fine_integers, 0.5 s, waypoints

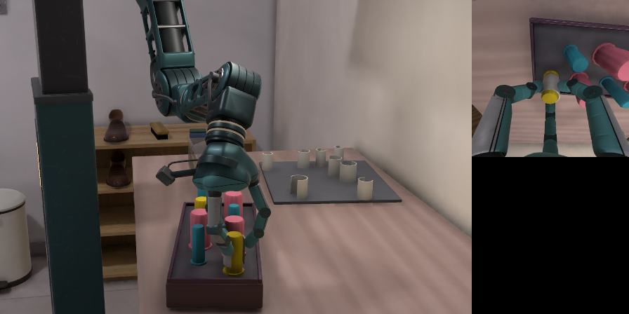R 99 -489 879, 11 -7 -99, 71 71 3, 28, tips 0 -23 152, 19 11 152, -20 11 152. Base. Camera -190 -1309 1279, 32 90 -29, 94 -33 1
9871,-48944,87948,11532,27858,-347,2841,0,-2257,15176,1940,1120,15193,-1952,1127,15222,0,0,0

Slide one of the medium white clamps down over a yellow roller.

9871,-48944,86548,11536,27841,-375,1354,0,-1798,14966,1242,721,14892,-1198,725,14913,1,1,2
